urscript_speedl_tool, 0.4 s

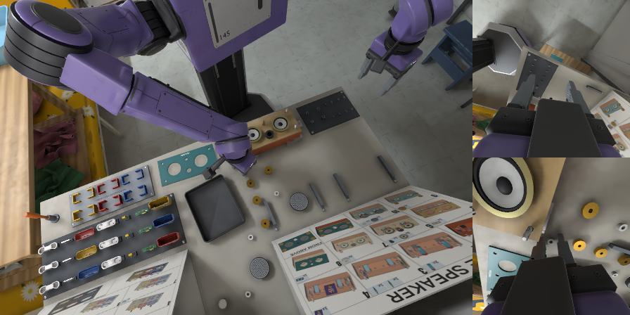R -61 668 226, 0 100 0, 77 0 -64, 26. L 314 543 415, 0 100 0, 58 0 -81, 63. Base. Camera 685, -10 93 36, 99 11 0

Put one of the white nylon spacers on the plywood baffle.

speedl(in_tool([0.000, 0.000, 0.000, 0.00, 0.00, 0.00]), a=5) # right
rq_move(255) # right
speedl(in_tool([0.000, 0.000, 0.000, 0.00, 0.00, 0.00]), a=5) # left
rq_move(84) # left
set_base([0.000, 0.000, 0.000])
